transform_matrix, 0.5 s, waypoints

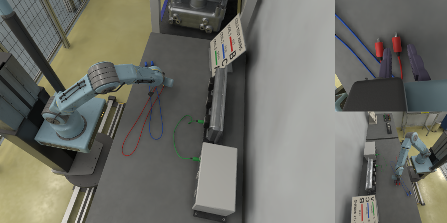R 503 345 40, 10 54 -83, 98 -19 0, 28. Base. Camera 684 -446 1061, -9 50 -86, 98 19 0
matrix: 0.158 0.982 0.103 0.503 0.819 -0.188 0.542 0.345 0.551 -0.001 -0.834 0.040; gripper: 0.028
base: 0.000 0.000 0.000

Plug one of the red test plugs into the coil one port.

matrix: 0.186 0.975 0.122 0.508 0.813 -0.222 0.538 0.358 0.551 -0.001 -0.834 0.017
